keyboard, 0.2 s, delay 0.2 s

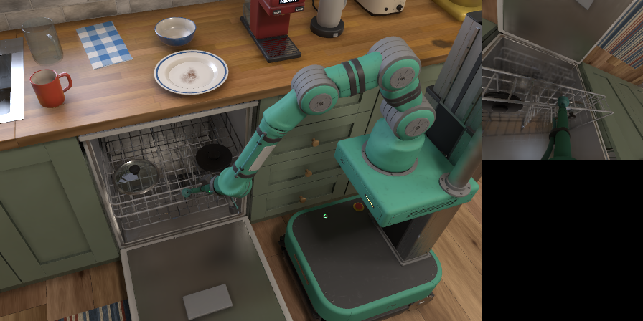R -164 1221 949, -57 71 42, -58 1 -82, 40. Camera 1798, 2 74 67, 100 -3 0

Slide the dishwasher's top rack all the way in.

> a14 w42
